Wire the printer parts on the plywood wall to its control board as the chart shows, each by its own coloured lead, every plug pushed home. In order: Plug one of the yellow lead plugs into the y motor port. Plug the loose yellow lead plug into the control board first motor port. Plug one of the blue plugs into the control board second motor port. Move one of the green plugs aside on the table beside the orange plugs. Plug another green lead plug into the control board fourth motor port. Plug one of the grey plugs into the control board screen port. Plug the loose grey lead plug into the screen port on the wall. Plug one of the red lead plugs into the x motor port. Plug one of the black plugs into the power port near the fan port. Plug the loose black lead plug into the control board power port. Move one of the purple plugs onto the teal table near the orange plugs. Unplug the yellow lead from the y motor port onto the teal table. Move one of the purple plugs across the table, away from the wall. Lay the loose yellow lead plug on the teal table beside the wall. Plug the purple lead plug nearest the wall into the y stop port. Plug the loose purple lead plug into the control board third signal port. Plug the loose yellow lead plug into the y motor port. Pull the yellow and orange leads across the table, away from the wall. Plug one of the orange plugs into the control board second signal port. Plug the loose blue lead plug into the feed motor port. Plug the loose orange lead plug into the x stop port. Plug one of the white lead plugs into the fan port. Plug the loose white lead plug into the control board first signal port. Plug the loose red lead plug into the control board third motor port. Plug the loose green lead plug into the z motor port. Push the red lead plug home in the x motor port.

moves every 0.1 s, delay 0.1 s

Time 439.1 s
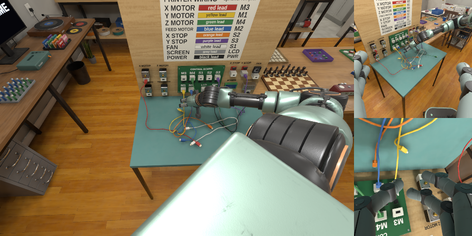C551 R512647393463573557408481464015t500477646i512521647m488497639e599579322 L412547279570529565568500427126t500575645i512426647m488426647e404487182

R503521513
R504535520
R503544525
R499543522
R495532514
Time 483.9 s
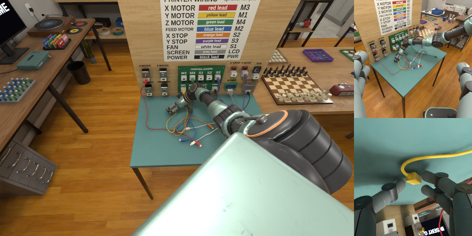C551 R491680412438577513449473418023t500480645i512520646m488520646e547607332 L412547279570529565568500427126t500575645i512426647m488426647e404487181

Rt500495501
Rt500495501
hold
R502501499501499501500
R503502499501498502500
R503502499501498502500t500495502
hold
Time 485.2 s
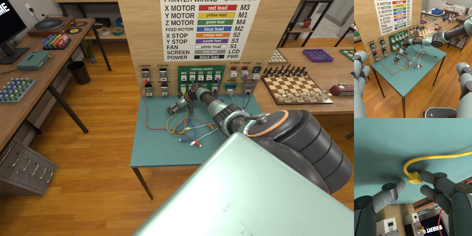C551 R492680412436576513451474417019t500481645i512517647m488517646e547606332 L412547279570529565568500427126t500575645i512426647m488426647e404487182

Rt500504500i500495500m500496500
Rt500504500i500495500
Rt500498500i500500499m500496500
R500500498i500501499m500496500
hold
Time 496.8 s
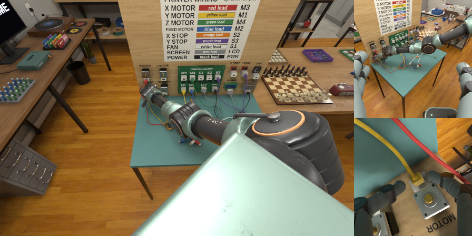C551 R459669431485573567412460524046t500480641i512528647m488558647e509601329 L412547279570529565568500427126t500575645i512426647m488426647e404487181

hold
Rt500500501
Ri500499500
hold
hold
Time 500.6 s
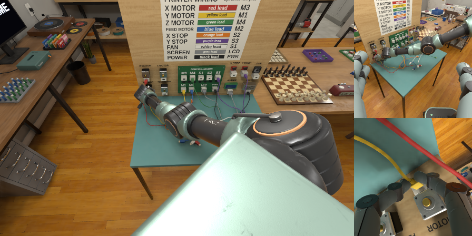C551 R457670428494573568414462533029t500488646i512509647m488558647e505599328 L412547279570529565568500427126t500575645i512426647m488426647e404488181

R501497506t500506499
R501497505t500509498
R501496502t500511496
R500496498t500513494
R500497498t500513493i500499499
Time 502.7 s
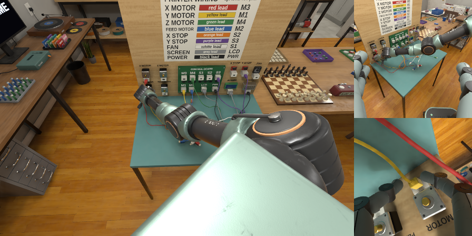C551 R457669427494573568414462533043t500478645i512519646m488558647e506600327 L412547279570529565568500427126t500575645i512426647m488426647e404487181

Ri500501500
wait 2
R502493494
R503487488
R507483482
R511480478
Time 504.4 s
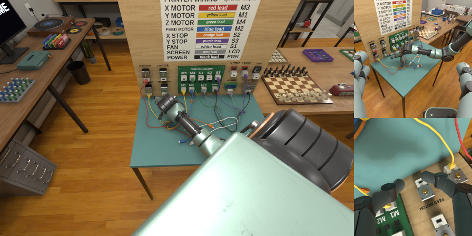C551 R485660401487572568407467517042t500479645i512520646m488558647e544625304 L412547279570529565568500427126t500575645i512426647m488426647e404487181

R526505471503487495500
R525505471502489496500
R522505473501493497500
R518505476501496498500
R511503485500498499500
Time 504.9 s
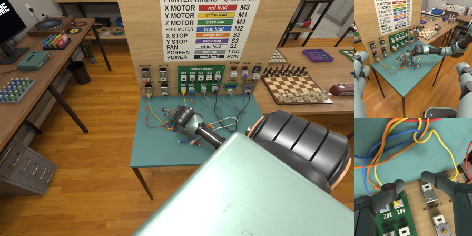C551 R497662387480571568403474498042t500479645i512520646m488558647e566624295 L412547279570529565568500427126t500575645i512426647m488426647e404487182

R505500494
hold
hold
hold
hold
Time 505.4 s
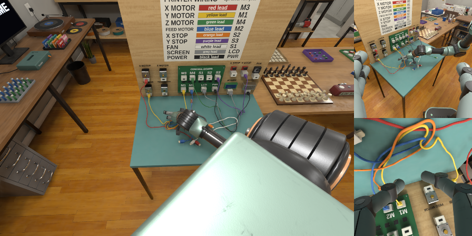C551 R499663384480571567403475497042t500479645i512520646m488558647e571622292 L412547279570529565568500427126t500575645i512426647m488426647e404487182

R502503496500491500500t500504500i500496500m500493500
R503507494499480500500m500488500
R504508494498471500500t500504500m500488500
R503506495497468501500m500488500
R503505496497468501500m500488500
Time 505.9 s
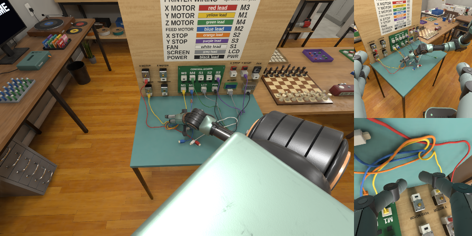C551 R499666382461572557408475469031t500483645i512516646m488547647e581616297 L412547279570529565568500427126t500575645i512426647m488426647e404488182

R502503497498470501500m500488500
R502502498498473501500m500488500
R502502498498474500500m500488500
R501503497498474500500m500488500
R501504496498474501500m500488500
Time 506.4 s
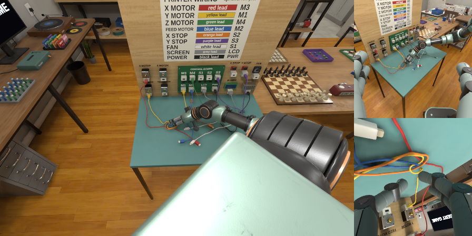C551 R500668380439574528435473429022t500484645i512516646m488530647e589604308 L412547279570529565568500427126t500575645i512426647m488426647e404487182

R501505495498475501500m500488500
R500505494499478501500t500503499i500498499m500499499
R499503495499486501500t500509497i500493498m500497498
R500500497500495500500t500500501i500501500m500499500
Rt500503499i500498499m500494499
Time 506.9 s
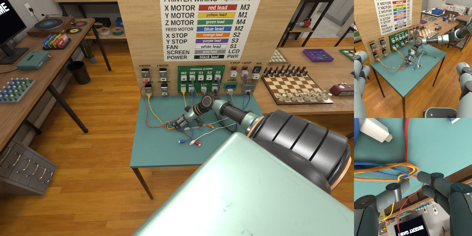C551 R499671378432573503463470412011t500488644i512512645m488520646e584606313 L412547279570529565568500427126t500575645i512426647m488426647e404487181

Rt500495502i500503502m500499501
R500500499500499500500t500498500i500501501m500501500
R498504499500494500500t500496501i500502501m500499501
R497507499500488500500
R496508499500485500500
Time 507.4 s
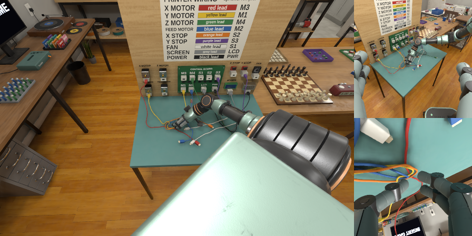C551 R499672378432573500468470410014t500485645i512515646m488518646e582607314 L412547279570529565568500427126t500575645i512426647m488426647e404487182

R496508499500485500500m500498500
R497509498500489500500
R497510497
R497509497
R498507498
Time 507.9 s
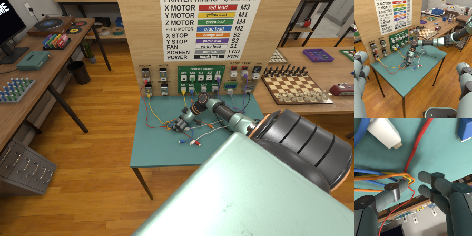C551 R497678376433573487486470406014t500484645i512515646m488515647e572611316 L412547279570529565568500427126t500575645i512426647m488426647e404487181

hold
R500501499
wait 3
Rt500499501
R500500499
hold
hold
Rt500504500i500496500m500496500
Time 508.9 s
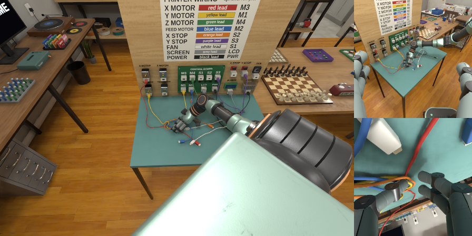C551 R497679376433573487485470406014t500484646i512515646m488515647e570612316 L412547279570529565568500427126t500575645i512426647m488426647e404487182

Rt500505500m500495500
R500499500t500505500i500495500m500495500
Rt500505500i500495500m500495500
Rt500505500i500495500m500495500
Rt500505500i500495500m500495500
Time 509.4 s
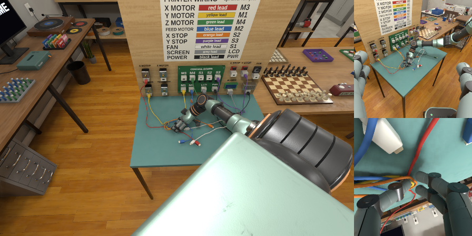C551 R497679377433573487485470406004t500489646i512510647m488510647e570612316 L412547279570529565568500427126t500575645i512426647m488426647e404487181

Rt500506500i500495500m500495500
Rt500506500i500495500m500495500
Rt500505500i500495500m500495500
Rt500502499i500499499m500498499
Rt500514493i500490495m500489495
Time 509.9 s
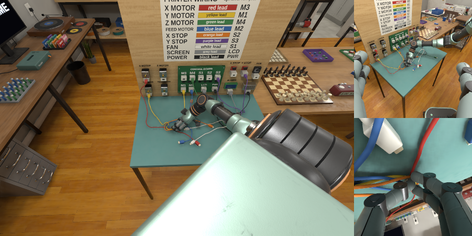C551 R497679377433573487485470406000t500495647i512505647m488505647e570612316 L412547279570529565568500427126t500575645i512426647m488426647e404487181

Rt500525485i500481490m500480489
Rt500531478i500476486m500474485
hold
Rt500527480i500478487m500477486
Rt500522483i500482489m500482488
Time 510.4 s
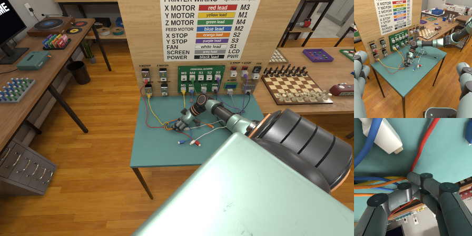C551 R497679377433573487485470406000t500504642i512498644m488497644e570612316 L412547279570529565568500427126t500575645i512426647m488426647e404487181

R500496497t500522484m500482489
R499493494
R497490490
R495489488
R494489487
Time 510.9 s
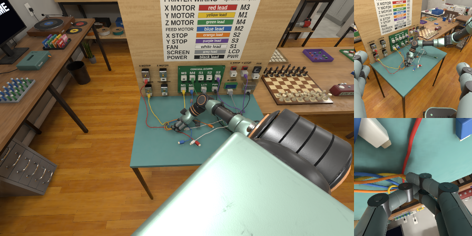C551 R496677374433573487485470406000t500504642i512498644m488497644e572612315 L412547279570529565568500427126t500575645i512426647m488426647e404487181

R494491487t500492503i500506503m500507503
R495494490t500490503i500507503m500508503
hold
Ri500505502m500506502
Rt500495501i500504501m500504501
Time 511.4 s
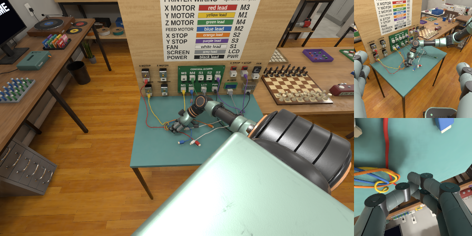C551 R493674370433573487485470406000t500500642i512500645m488499645e575612313 L412547279570529565568500427126t500575645i512426647m488426647e404487181

Rt500494502i500505502m500506502
Rt500494501
Rt500495501i500505502m500506502
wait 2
R498499502500499500500t500494502m500507503
R494500507i500506502
R490501511500498500500t500494501
R488502513500496500500t500494501i500507503m500508503
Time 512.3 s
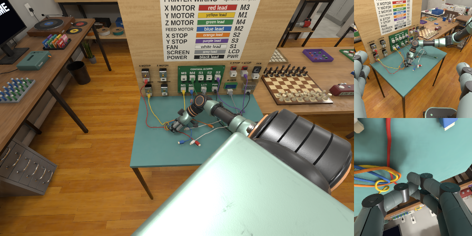C551 R492674371433573486486470406000t500499641i512500644m488499644e572612314 L412547279570529565568500427126t500575645i512426647m488426647e404487182

R488501512500496500500t500493501
R489501511500496500500t500493502i500508504m500509504
R491501509m500509504
R493500508501499500500t500493502
R496500504
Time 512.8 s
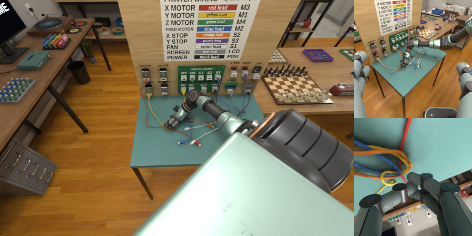C551 R486675378434573482492469405000t500498640i512500644m488498644e561614319 L412547279570529565568500427126t500575645i512426647m488426647e404487181

hold
hold
Ri500500499
R500502500500500499500i500498499
R498505500
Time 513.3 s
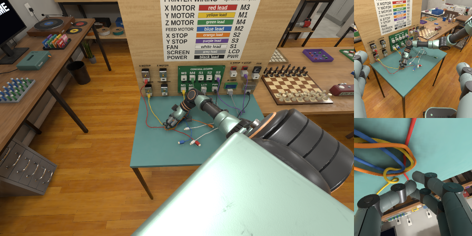C551 R485676379434573482492470405000t500496640i512507647m488499644e558614320 L412547279570529565568500427126t500575645i512426647m488426647e404487181

R497506500i500498499
R498505499t500504499i500494498m500498499
R499505498t500497499i500494497m500495497
R499504497t500508494i500487493m500486492
R498503495t500518488i500480488m500479488
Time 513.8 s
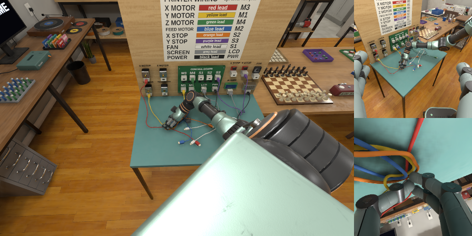C551 R484679379435574482492470405000t500492641i512502645m488503645e556615320 L412547279570529565568500427126t500575645i512426647m488426647e404487181

R496502492
R494500489
R492499487t500515492i500486492
R495499491
Rt500515492
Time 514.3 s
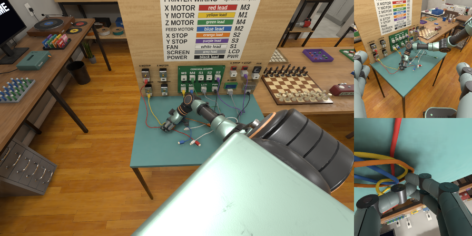C551 R481680374435574482492470405000t500497639i512497643m488497643e556617317 L412547279570529565568500427126t500575645i512426647m488426647e404487181

R500499499t500516491
Rm500485491
Rt500516491i500485491m500484491
R499499496t500491507i500503504m500504504
R497500493t500493506m500502503
R494500489t500495505m500501502
